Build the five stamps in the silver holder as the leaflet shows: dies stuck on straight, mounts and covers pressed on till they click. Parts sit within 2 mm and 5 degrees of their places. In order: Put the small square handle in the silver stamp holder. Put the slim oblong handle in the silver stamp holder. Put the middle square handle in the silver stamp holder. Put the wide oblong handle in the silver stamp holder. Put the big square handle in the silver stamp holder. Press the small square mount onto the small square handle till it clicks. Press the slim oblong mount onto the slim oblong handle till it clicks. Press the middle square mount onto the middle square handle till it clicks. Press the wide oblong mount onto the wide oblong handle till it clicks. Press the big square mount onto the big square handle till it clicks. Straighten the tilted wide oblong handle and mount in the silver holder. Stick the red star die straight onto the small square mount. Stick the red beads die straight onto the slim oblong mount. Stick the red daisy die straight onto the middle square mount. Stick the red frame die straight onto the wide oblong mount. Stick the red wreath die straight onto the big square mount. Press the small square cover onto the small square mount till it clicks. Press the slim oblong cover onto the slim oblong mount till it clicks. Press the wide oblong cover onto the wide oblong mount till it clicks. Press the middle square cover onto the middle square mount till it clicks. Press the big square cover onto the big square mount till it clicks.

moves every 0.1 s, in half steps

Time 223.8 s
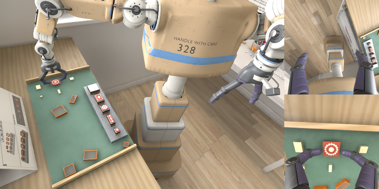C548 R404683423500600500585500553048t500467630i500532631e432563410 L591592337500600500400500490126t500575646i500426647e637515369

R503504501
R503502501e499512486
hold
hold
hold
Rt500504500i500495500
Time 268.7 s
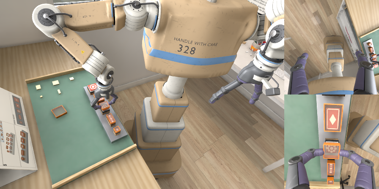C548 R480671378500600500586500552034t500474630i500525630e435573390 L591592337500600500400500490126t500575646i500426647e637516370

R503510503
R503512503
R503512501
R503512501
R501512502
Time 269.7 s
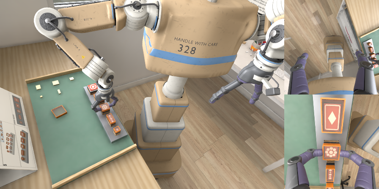C548 R480676379500600500586500552034t500474627i500524628e435576389 L592592337500600500400500490126t500575646i500426647e636516370

hold
R501512502
hold
R501510502t500512496i500481493
R501504502t500504499i500492499
R501496502t500499500i500500501
R501496502t500497500i500502500
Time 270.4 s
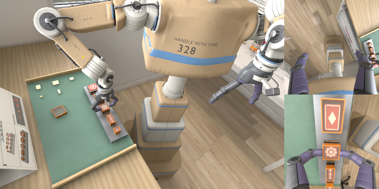C548 R480676379500600500586500552036t500472628i500525628e435575389 L591592337500600500400500490126t500575646i500426647e636516370

R501496502t500495501i500504500
R501490502
R503480501i500503500
R499472503498498501500i500503502
R490468502t500498504i500508510
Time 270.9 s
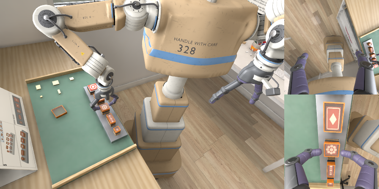C548 R479672379500600500585500552045t500468629i500530629e435574390 L592592337500600500400500490126t500575646i500426647e637516370

R467470498500494500500t500495510i500510512
R443478497500492500500t500494510
R421488495500492500500
R406496492500492500500t500498502
R402506492500490500500t500497501
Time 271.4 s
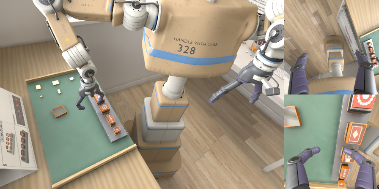C548 R461669377500600500581500558061t500462640i500539640e432564405 L591591337500600500400500490126t500575646i500426647e637516370

R403514494500490500500t500498501e498486538
R401520494498492501500
R402522492498492501500
R403522494499492503500
R410522495499490503500
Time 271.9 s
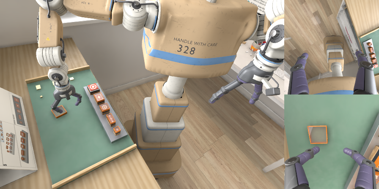C548 R434675374501600500577499564062t500460641i500539640e432562410 L591592337500600500400500490126t500575646i500426647e637516370

R425520495499490503500
R445516498499492503500
R470508499
R490502502
hold
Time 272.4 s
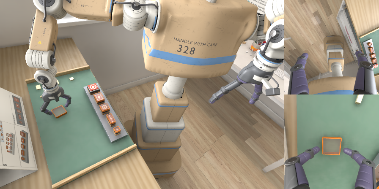C548 R424679373500600500574500568062t500460641i500539640e432564407 L591592337500600500400500490126t500575646i500426647e637516370

R501498502500498500500
hold
R503496501500500500500
hold
hold
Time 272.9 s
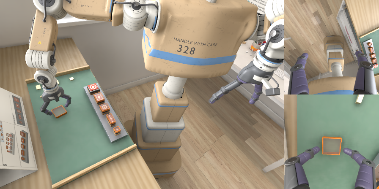C548 R424679373500600500573500568062t500460641i500539640e432564407 L591592337500600500400500490126t500575646i500426647e637516370

R501506504
R501516504
R501518502
R503514501
R503510503
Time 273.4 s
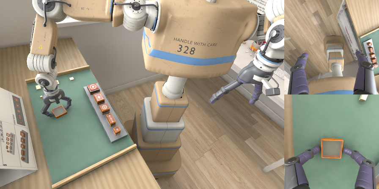C548 R424683373500600500573500568062t500460641i500539640e432566404 L591592337500600500400500490126t500575646i500426647e637516370

R503508503t500502497i500498497
R503508503t500503499i500495499
R503510501t500512498i500483497
R503508503t500522495i500471492
Rt500527491i500465487
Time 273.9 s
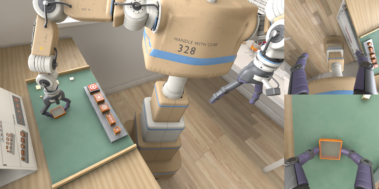C548 R423684373499600499573502568049t500463638i500529638e432567404 L592592337500600500400500490126t500575646i500426647e636516370

R507508506i500474489
hold
Rt500523492i500475489
R509504507t500524491i500475488
R507498508t500524491
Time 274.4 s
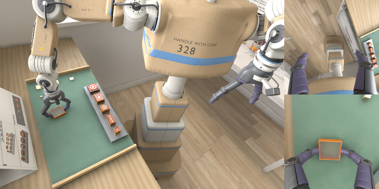C548 R423684373499600499573502568048t500463636i500528637e432567404 L591592337500600500400500490126t500575646i500426647e637516370

R512488513
R518478519502504499500
R532468530500506500500t500521492i500473487
R548464550500508500500e498472550
R559464567500510500500e502472559
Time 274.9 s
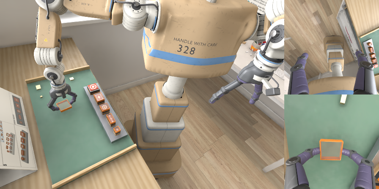C548 R431678381499600500576501565048t500466636i500531636e432562411 L592592337500600500400500490126t500575646i500426647e637516370

R568462574499510498500
R569464576501508497500
R569468576502508499500
R568474574502510499500
R568480572499510498500t500520493e513480544
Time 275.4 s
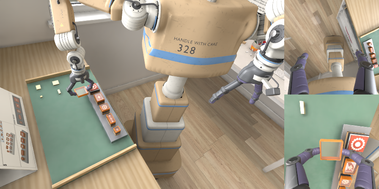C548 R449671400499600500582501558048t500466636i500531636e434554425 L592592337500600500400500490126t500575646i500426647e637516370

R564486569499508498500e513486542
R557490561499508498500e511492534
R539496545500508500500e506496521
R523502525500506500500e502502510
R512504513e500504504
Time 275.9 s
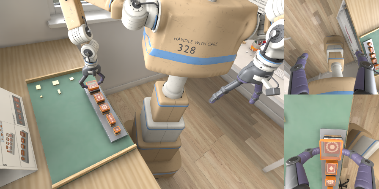C548 R459670412499600500585501552048t500466636i500530636e436552433 L592592337500600500400500490126t500575646i500426647e637515369

R505504507501500497500
R501502504
hold
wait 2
Rt500525490i500466482
Rt500527489i500464480
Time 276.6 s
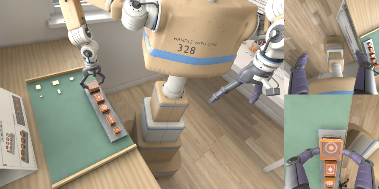C548 R459671412500600500585500553048t500466636i500530636e436553433 L591592337500600500400500490126t500575646i500426647e637516370

Rt500527487i500464478
hold
hold
R503502503
R503506503
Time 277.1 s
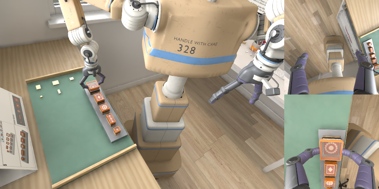C548 R459671412500600500585500553048t500466636i500530635e436553433 L591592337500600500400500490126t500575646i500426647e637516370

R503510503
R503512501
R503512501
R501512502
R501512504
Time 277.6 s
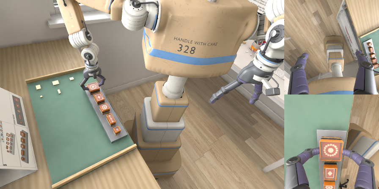C548 R460674412500600500585500553047t500466635i500530634e435556430 L591592337500600500400500490126t500575646i500426647e637516370

R501512504t500526489i500465481
R501514504i500466483
R501514502
hold
hold
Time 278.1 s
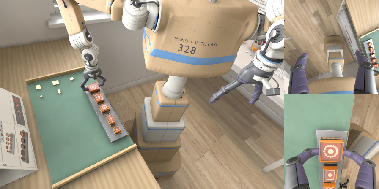C548 R460676412500600500585500553047t500466633i500530631e435557430 L592592337500600500400500490126t500575646i500426647e636516370

hold
R503504503
R503498503
hold
R503500503t500520493i500474490
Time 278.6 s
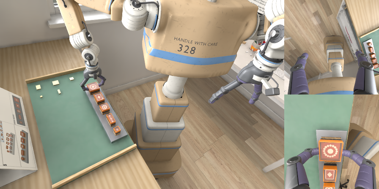C548 R460675412500600500585500553047t500466634i500529632e435556430 L591592337500600500400500490126t500575646i500426647e636516370

R503498503t500507498i500490498
Rt500499501i500500501
Rt500496504i500503500
R501498504t500495507i500504501
R501490504t500491511i500512511
R503480503t500494507i500512511
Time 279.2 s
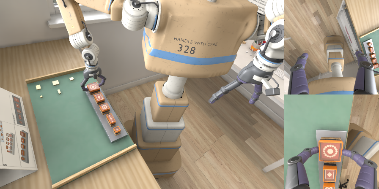C548 R460675412500600500585500553059t500459641i500535635e435556430 L591592337500600500400500490126t500575646i500426647e637516370

R503466503t500501500i500506507
R497454503t500501498i500502504
R474446504t500501500i500500503
R447444508e531438539
R429448511t500499501
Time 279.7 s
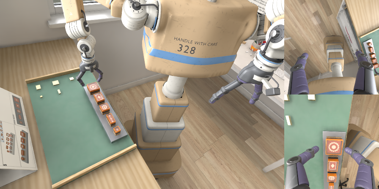C548 R454663413500600500585500553070t500457644i500543645e440544437 L592592337500600500400500490126t500575646i500426647e637516370

R427454512
R452468509
R483484505
hold
hold
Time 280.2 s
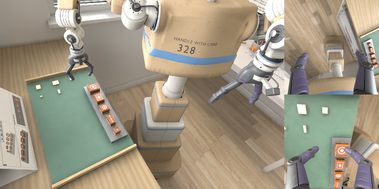C548 R444657414500600500585500553069t500457644i500543645e444537440 L591592337500600500400500490126t500575646i500426647e637516370

hold
hold
hold
hold
hold
